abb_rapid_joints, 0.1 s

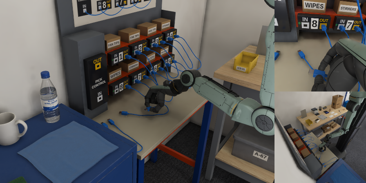R joints 3 -13 112 14 -57 22, 522 65 48, 14 44 -89, 95 -31 -1, 4, tips 23 37 129, 25 66 132, 8 54 76, -14 52 67. Torso joints 735. Base. Camera -176 830 714, 63 -61 -48, -69 -72 2
MoveAbsJ [2.9,-12.9,112.3,13.8,-56.7,21.7], vmax, fine, tool0;
g_MoveTo 4.2;
Set_thumb [22.9,36.9,129.1];
Set_index [24.8,66.3,131.6];
Set_middle [8.1,54.1,75.6];
Set_ring [-13.8,52.2,67.3];
Set_torso [734.9];
Set_base [0.0,0.0,0.0];

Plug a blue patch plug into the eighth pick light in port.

MoveAbsJ [-3.1,-13.4,113.1,1.6,-54.6,38.5], vmax, fine, tool0;
g_MoveTo 0.0;
Set_thumb [24.3,56.6,118.9];
Set_index [28.8,47.0,118.5];
Set_middle [8.1,53.4,76.2];
Set_ring [-13.7,52.3,67.3];
